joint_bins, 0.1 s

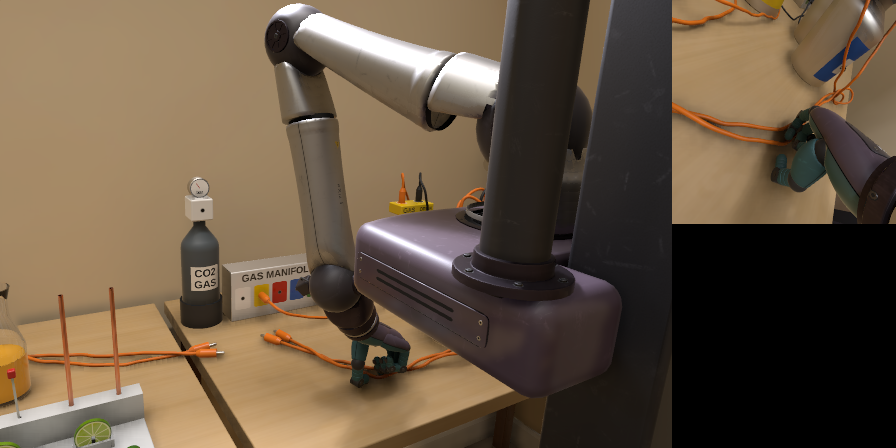R joints -21 74 3 122 81 -40 26, 318 -3 779, 0 0 -100, 21 -98 0, 13, tips 17 27 107, 17 67 108, 6 43 74, -10 41 65, -22 40 58. Torso joints 812. Base. Camera -303 462 1253, 83 -50 -25, -51 -86 4

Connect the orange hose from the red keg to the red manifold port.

128 125 128 130 129 128 127 33 128 128 128 128 128 128 128 128 128 128 128 128 128 128 128 128 128 128 128
